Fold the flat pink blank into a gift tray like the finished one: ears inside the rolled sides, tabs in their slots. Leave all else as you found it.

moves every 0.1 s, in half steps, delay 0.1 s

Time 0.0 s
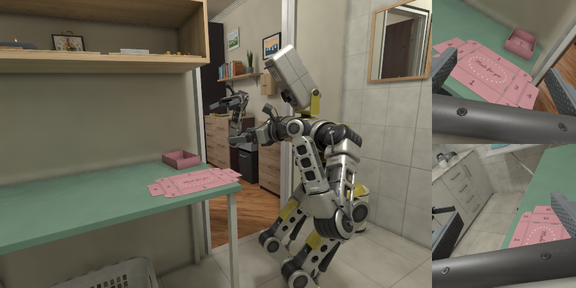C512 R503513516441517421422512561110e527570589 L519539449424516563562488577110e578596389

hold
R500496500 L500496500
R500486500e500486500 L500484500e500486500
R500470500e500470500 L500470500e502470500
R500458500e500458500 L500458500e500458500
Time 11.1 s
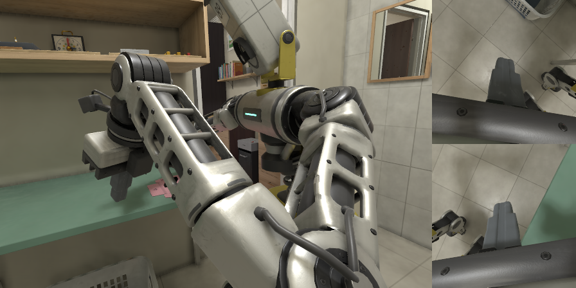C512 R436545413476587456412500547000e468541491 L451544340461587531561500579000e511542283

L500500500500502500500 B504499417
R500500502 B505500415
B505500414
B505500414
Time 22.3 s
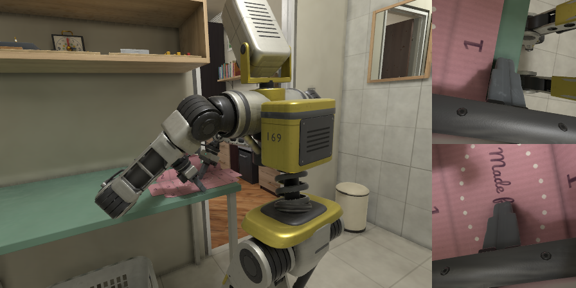C512 R475595491453586478455499589000e571562501 L482596457552584517544491411000e431564381

L496490504502500500500
L496486506508500504500
L496484506514500507500
L494480508518498509500
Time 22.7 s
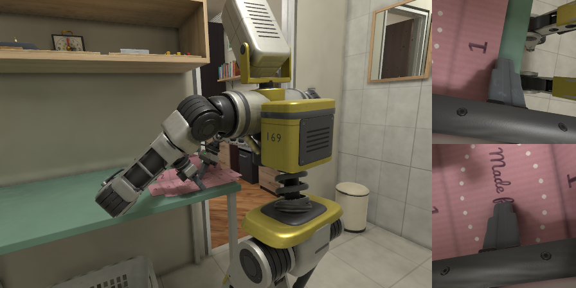C512 R475595491453586478455499589000e571562501 L482594458551584519544493410000e431564381

L494478510520498509500
L493478514522500509500
L491480516522500509500
L491486516518500509500
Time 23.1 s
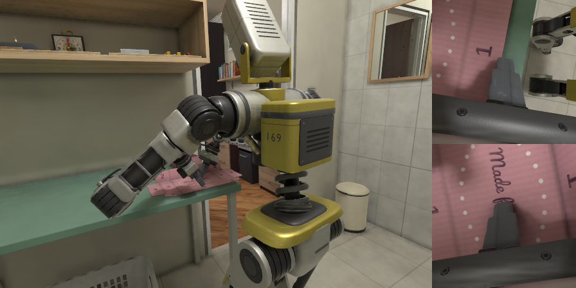C512 R475595491453586478455499589000e571562501 L481590460545584531544509411000e430562378

L489488519514500507500
L487488525
L483490531498500498500
L482492537492500496500
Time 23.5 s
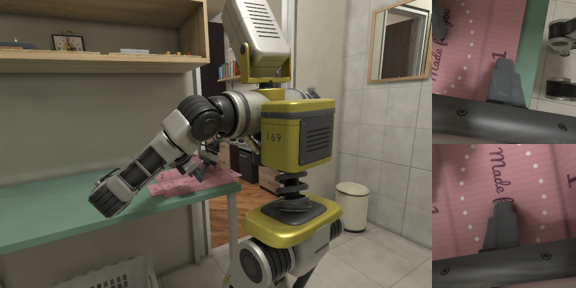C512 R475595491453586478455499589000e571562501 L479586463541582540543521412000e430562378

L480494541490500494500
L480502539488500495500
L480510537490500494500e508506542
L484518533494500496500
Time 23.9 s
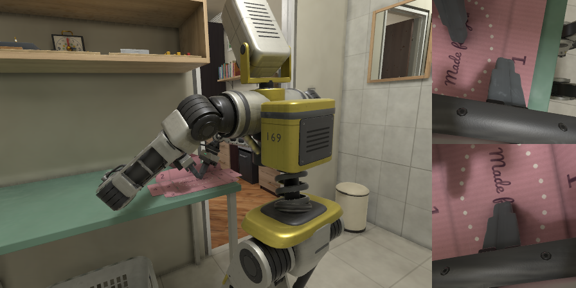C512 R475595491453586478455499589000e571562501 L475585471544583534544513411000e430562388

L485520527496500498500
L491518518
L494514510
L496508506
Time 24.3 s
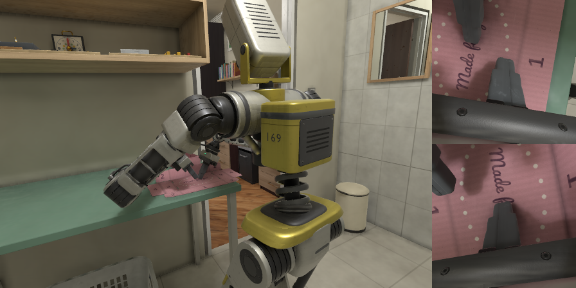C512 R475595491453586478455499589000e571562501 L473589477546584531544509411000e431563393

hold
L498502502
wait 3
L496504502
hold
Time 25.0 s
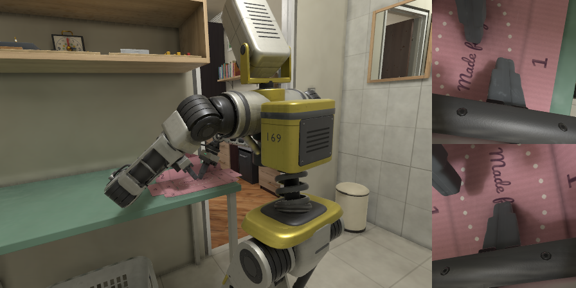C512 R475595491453586478455499589000e571562501 L472589477545584531544509411000e431563393

hold
L498502502
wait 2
L502484498498500498500
L506468490494500496500
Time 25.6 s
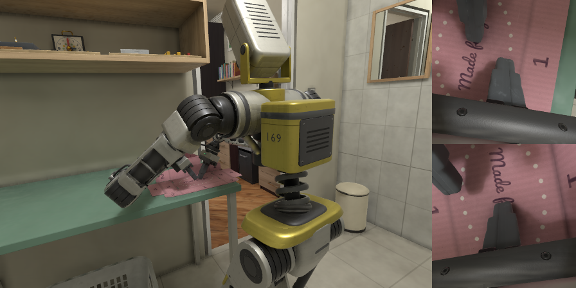C512 R475595491453586478455499589000e571562501 L472589477545584531544509411000e431563393

L513460469492500496500
L524464451488500495500
L531480434486500493500
L535500428486500493500
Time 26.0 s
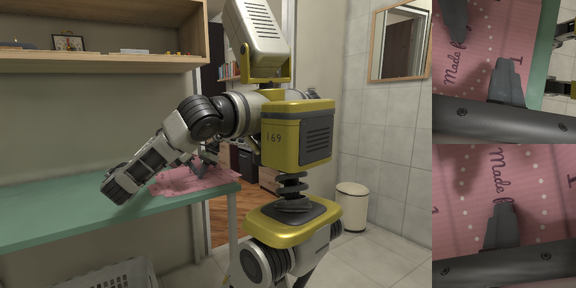C512 R475595491453586478455499589000e571562501 L476581469548584525544502410000e429561392

L531528434488500493500
L524548451490500494500
L515554473492500496500
L506550490
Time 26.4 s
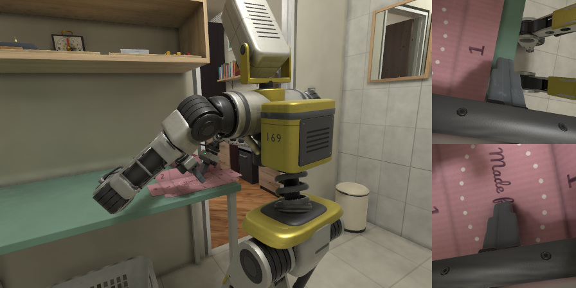C512 R475595491453586478455499589000e571562501 L482588456551584519545492411000e429562383

L498544502
L494538506
L494522510
L493508512
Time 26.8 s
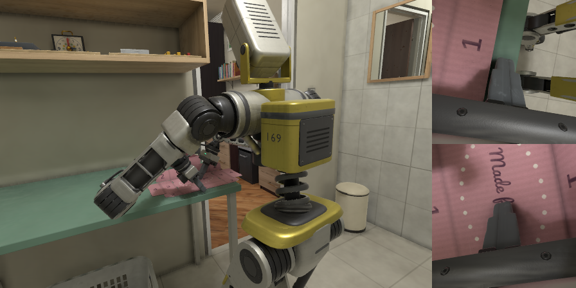C512 R475595491454586478455499589000e571562501 L483596456552584518544491411000e431564380

L491506516
L489502521
L493498516
L496492508
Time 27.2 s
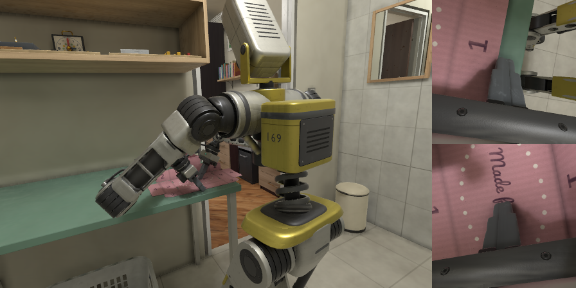C512 R475595491453586478455499589000e571562501 L482596458552584517544490411000e431564382

L496486510510498504500
L496484510516500507500e501500488
L495482512520500509500
L495478514522500509500
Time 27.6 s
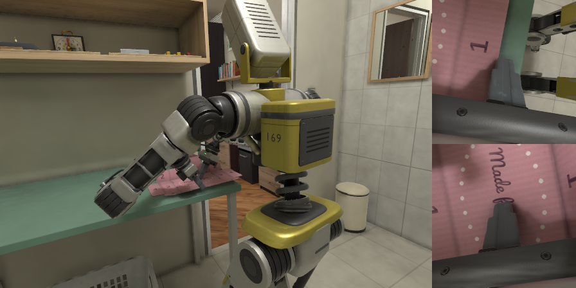C512 R475595491453586478455499589000e571562501 L481593458549584522544498410000e431564381

L493478516525498511500
L493480518523498511500
L491482520520500509500
L489482523516500505500
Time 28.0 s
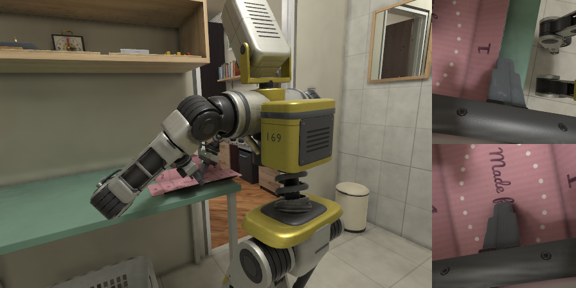C512 R475595491453586478455499589000e571562501 L480589460543583535544515411000e430563377

L485486529
L482488537500500500500
L478492545494500496500
L476494545490500494500
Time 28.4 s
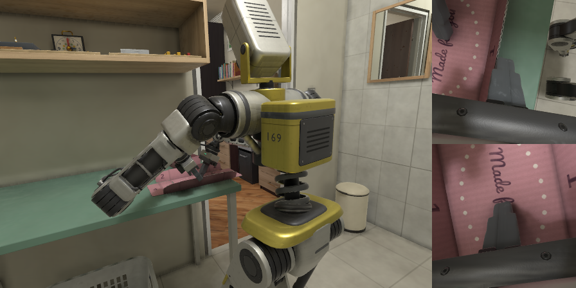C512 R475595491453586478455499589000e571562501 L478586466542583538543518412000e430562380

L478502543490498494500
L478510541492498496500
L482518535494500496500
L485522529496500498500
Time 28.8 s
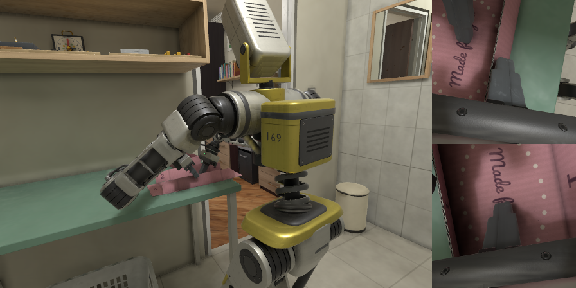C512 R475595491453586478455499590000e571562501 L474586474545583532544510411000e430562389

L489520519
L492516510
hold
L496508504
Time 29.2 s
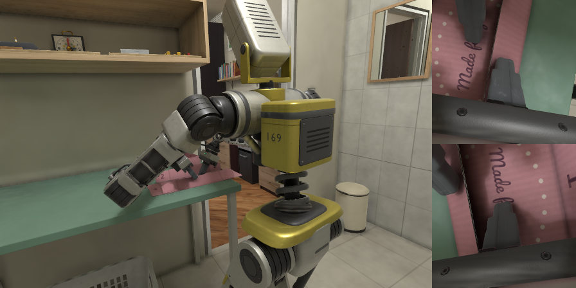C512 R475595491453586478455499590000e571562501 L472589477546583531544509411000e431563392

hold
hold
hold
hold
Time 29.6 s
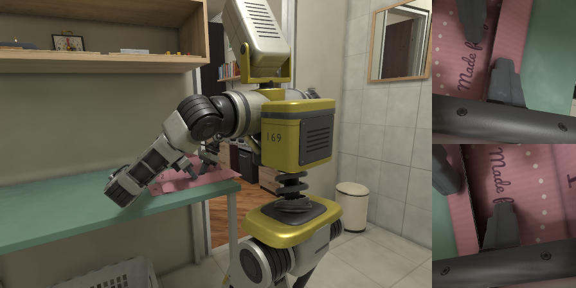C512 R475595491453586478455499590000e571562501 L472589477546583531544509411000e431563392

hold
L494484496494500498500
L487464489490500496500
L467460478492500498500
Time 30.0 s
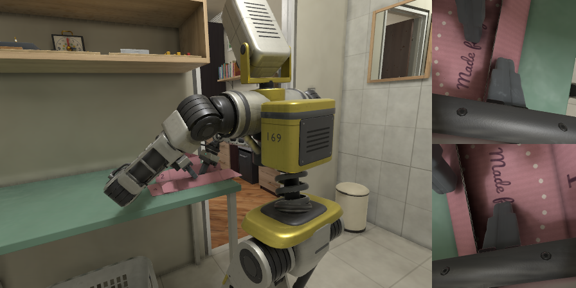C512 R475595491453586478455499589000e571562501 L472587476546584529544506410000e431562393

L444468465492500500500
L422480452492500502500
L415488442492500502500
L432498425494500502500e482474425
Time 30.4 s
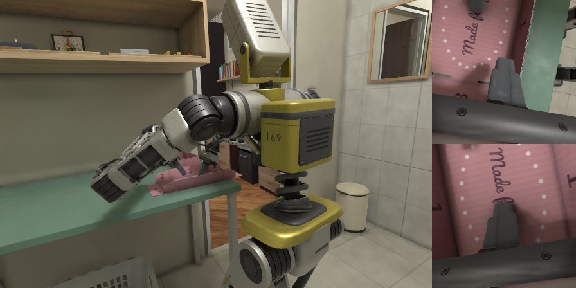C512 R475595491453586478455499589000e571562501 L459581468546586524544502410000e426556388

L458504416496500502500
L484516421
L495528442
L493540480
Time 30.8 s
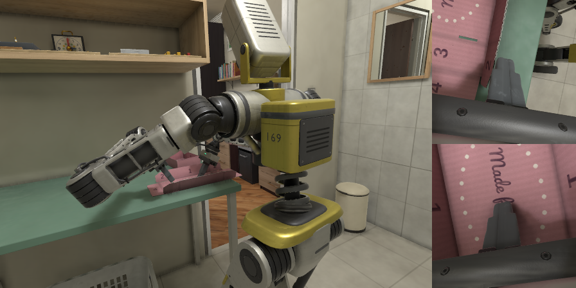C512 R475595491453586478455499589000e571562501 L452582451544587523544501410000e423551370

L483544519
L477530555
L476512577
L500502584
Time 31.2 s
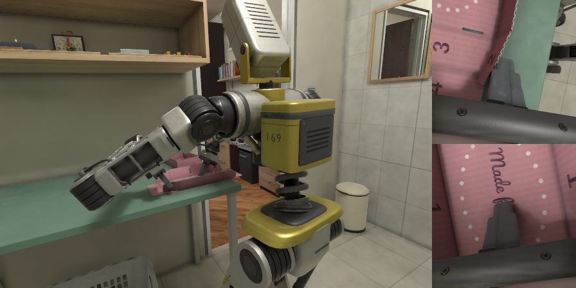C512 R475595491453586478455499589000e571562501 L448589456545586522544500410000e424553371

L530502579
L555506556500500500500
L567512527
L562516503
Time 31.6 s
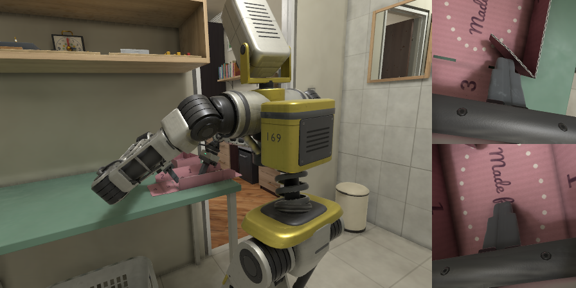C512 R475595491453586478455499589000e571562501 L456590470545587522544500410000e426558387

L546514494
L516504509
L486492533
L461484556
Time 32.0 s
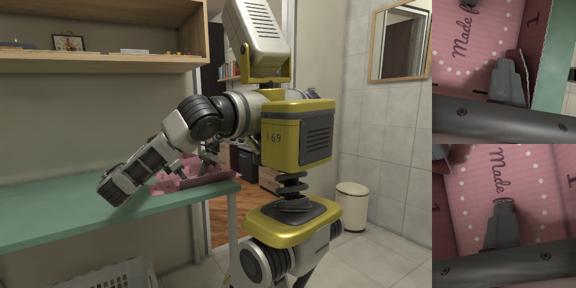C512 R475595491453586478455499589000e571562501 L463591471545587522544500410000e429560389

L443476567
L427470563
L416468552
L410470546
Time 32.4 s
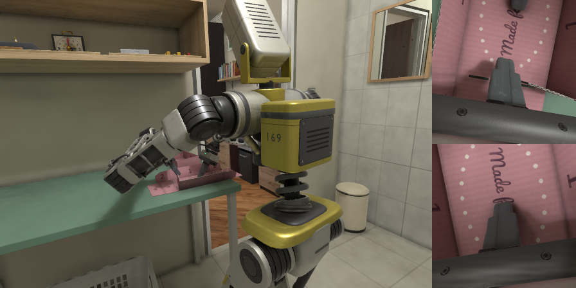C512 R475595491453586478455499589000e571562501 L450585484545587522544500410000e428556401

L410474548
L417488556
L427504559
L448526544
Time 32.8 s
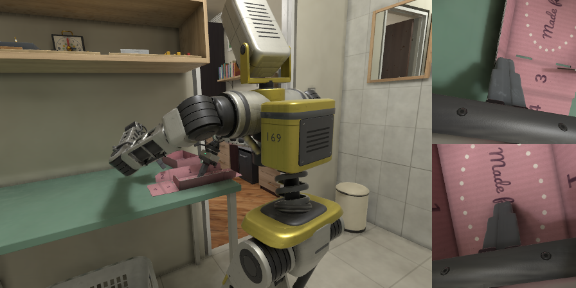C512 R475595491453586478455499589000e571562501 L433581494546586522544500410000e428547413

L471542521
L494544490
L512534463e492540452
L532520446e487548431
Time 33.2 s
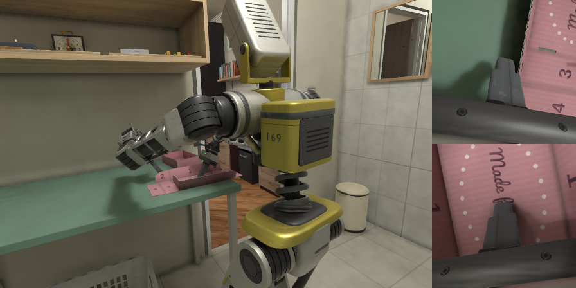C512 R475595491453586478455499589000e571562501 L428587496545586522544500410000e430545419

L549508442
L566504463
L576504490
L571508523
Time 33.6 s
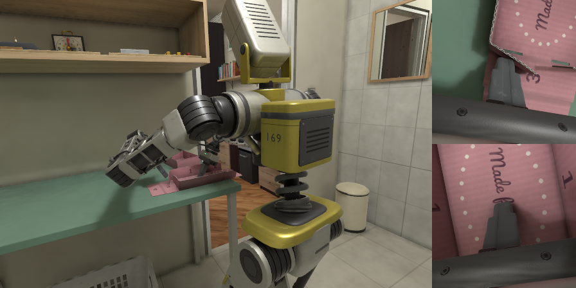C512 R475595491453586478455499589000e571562501 L440589487544587523544501410000e428553405

L556512543
L534514550
L518514541
L520508509
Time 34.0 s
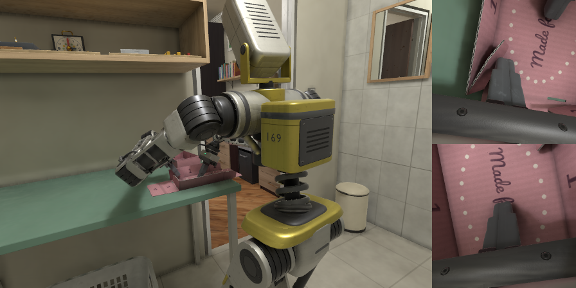C512 R475595491453586478455499589000e571562501 L450591495545587522544500410000e432555411

L531502477
L540502456
L544506452498500502500
L538520464494500508500e505520476
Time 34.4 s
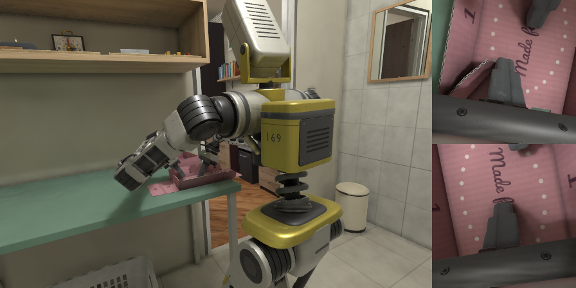C512 R475595491453586478455499589000e571562501 L458592489544587522544500410000e432557408

L527534481493500514500
L516538493494502510500
L504534498
L502534498
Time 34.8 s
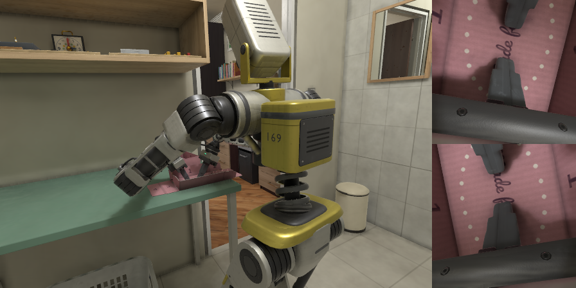C512 R475595491453586478455499589000e571562501 L463595485538590520544502410000e433560405

hold
hold
hold
R502516498
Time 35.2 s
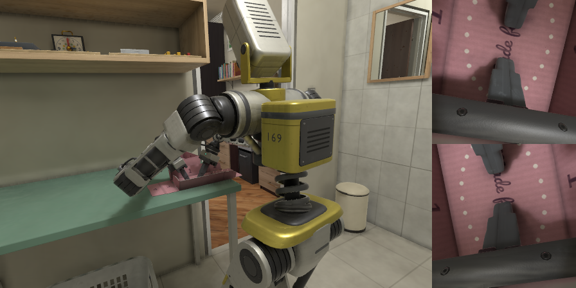C512 R475595491453586478455498590000e571562501 L463595485538590521544502410000e433560404

R504498498e496502498
R516476499
R532452501
R558440503
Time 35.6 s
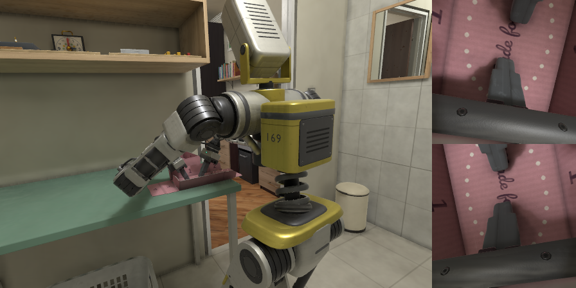C512 R477592491455587478455500590000e571562501 L463595485538590520544502410000e433560404

R580444500
R596460496
R604478487
R603490471
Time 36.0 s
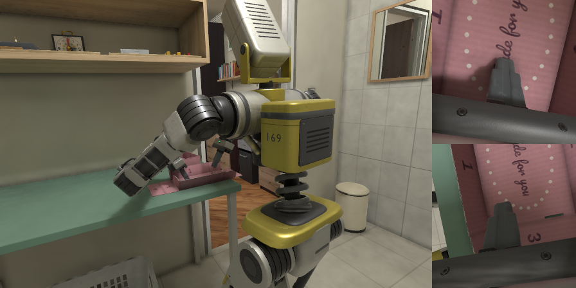C512 R495581490455587478456499590000e585558504 L463595485538590520544502410000e433560404

R594500456
R574514453
R550528464
R522540493
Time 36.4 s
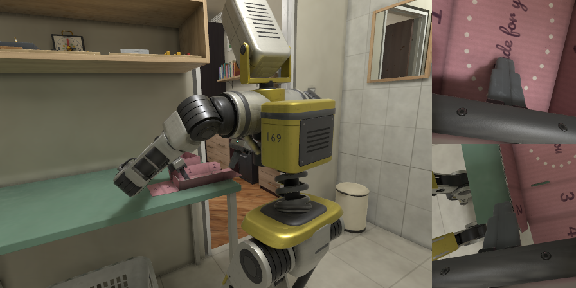C512 R513582481455587478456499590000e605556501 L463595485538590520544502410000e433560404

R495544522
R470532551
R453512566
R432502553
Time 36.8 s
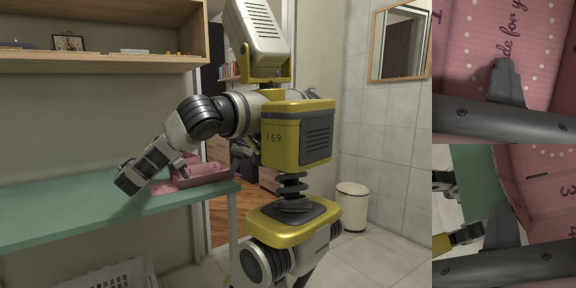C512 R511589487455587478455500590000e607557499 L463595485538590520544502410000e433560404

R419502526
R421508490
R436512463
R458514452
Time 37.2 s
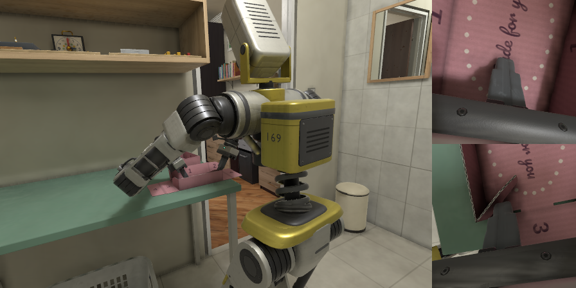C512 R496590489455587478455500589000e592560502 L463595485538590520544502410000e433560404

R476512459
R484504493
R481494531
R477484567
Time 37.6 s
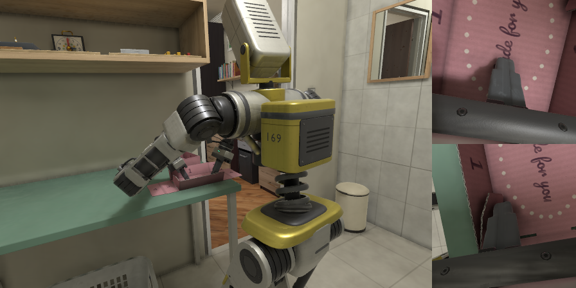C512 R490591484455587478455500590000e585563501 L463595485538590520544502410000e433560404

R478476587e479480517
R492470596
R511468598
R517468601
